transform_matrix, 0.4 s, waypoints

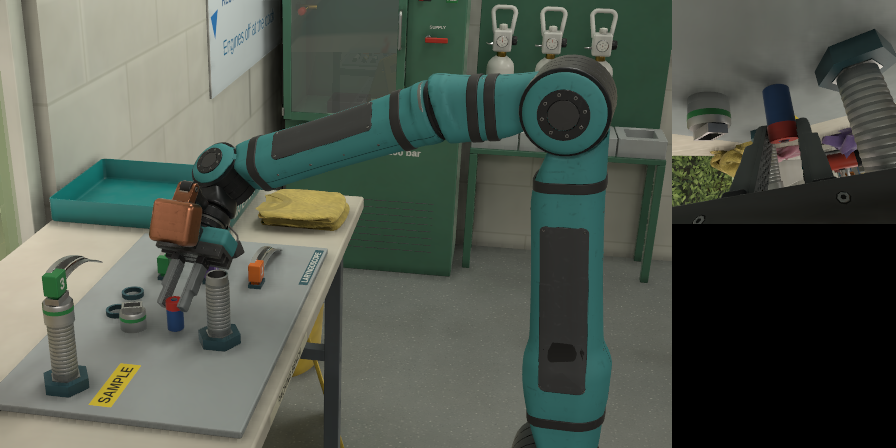R 641 117 68, 10 75 -65, -99 14 1, 24. Camera 95 1266 701, 23 -90 -38, -97 -25 1
matrix: -0.096 -0.990 0.099 0.641 -0.648 0.138 0.749 0.117 -0.756 0.007 -0.655 0.068; gripper: 0.024

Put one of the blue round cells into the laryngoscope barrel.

matrix: -0.381 -0.818 0.430 0.632 -0.536 0.575 0.618 0.118 -0.753 0.005 -0.658 0.144; gripper: 0.018
